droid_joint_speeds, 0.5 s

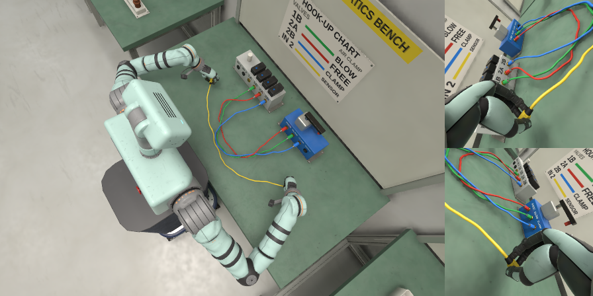R joints 8 57 5 119 93 -83 2, 433 -333 97, 13 -7 -99, 71 71 5, 9, tips 12 27 104, 20 48 105, 5 49 105. L joints 15 56 -3 122 89 -84 8, 440 284 99, 14 6 -99, -68 74 -5, 9, tips 12 -28 104, 20 -50 105, 4 -50 105. Torso joints 251. Base. Camera 52 -321 1183, 21 25 -95, 83 -55 4

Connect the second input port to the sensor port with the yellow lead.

[0.52, -0.09, -0.36, -0.46, 0.43, -0.17, -0.61, 1.00, 0.000, 0.000, 0.000, 0.000, 0.000, 0.000, 0.000, 0.000, 0.000, 0.39, -0.07, -0.21, -0.50, 0.50, -0.12, -0.75, 1.00, 0.000, 0.000, 0.000, 0.000, 0.000, 0.000, 0.000, 0.000, 0.000, 0.000, 0.000, 0.000, 0.000]
